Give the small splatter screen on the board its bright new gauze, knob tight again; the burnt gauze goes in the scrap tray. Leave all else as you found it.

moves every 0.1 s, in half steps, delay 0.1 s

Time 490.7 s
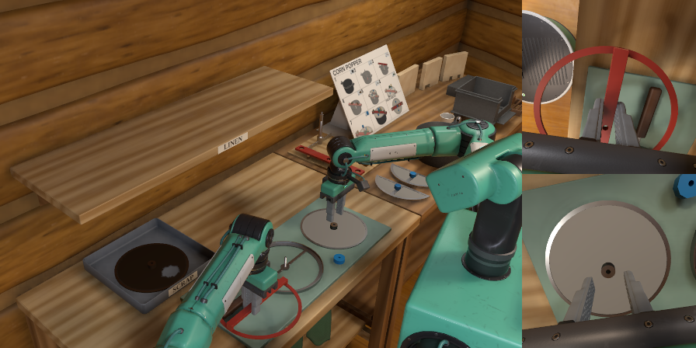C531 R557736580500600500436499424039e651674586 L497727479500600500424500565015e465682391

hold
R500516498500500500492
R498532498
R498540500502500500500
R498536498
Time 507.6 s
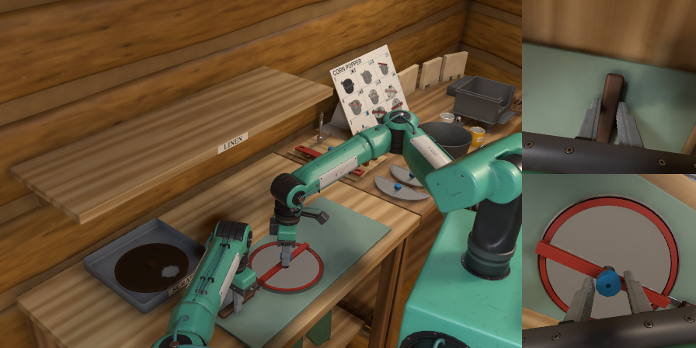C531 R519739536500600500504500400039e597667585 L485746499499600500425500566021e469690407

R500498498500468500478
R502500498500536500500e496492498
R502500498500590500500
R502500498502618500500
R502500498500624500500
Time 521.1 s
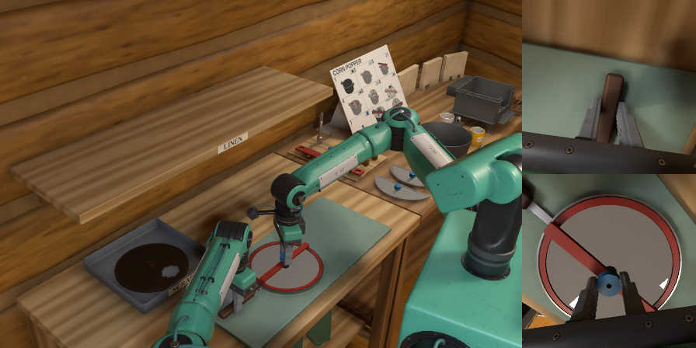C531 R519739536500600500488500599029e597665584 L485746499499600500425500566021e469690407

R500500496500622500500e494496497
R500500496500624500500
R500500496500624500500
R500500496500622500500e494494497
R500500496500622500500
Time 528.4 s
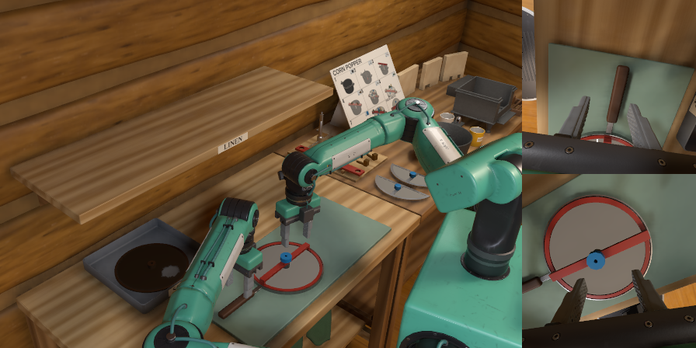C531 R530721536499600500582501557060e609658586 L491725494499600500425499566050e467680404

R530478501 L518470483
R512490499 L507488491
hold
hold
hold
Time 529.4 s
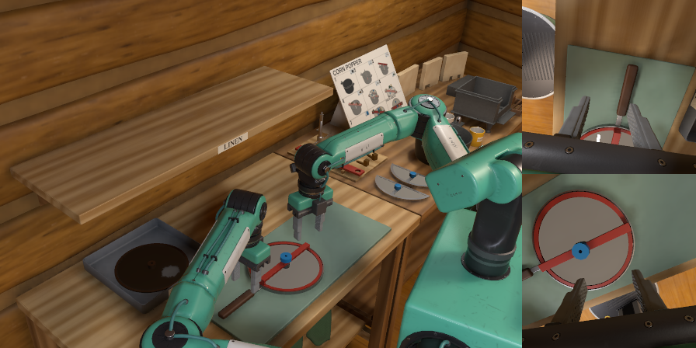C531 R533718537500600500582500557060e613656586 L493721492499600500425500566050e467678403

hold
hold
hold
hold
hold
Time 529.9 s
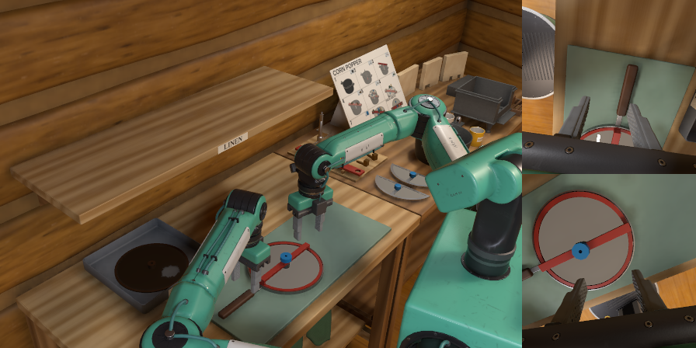C531 R533718537500600500582500557060e613656586 L493721492499600500425500566050e467678403

done
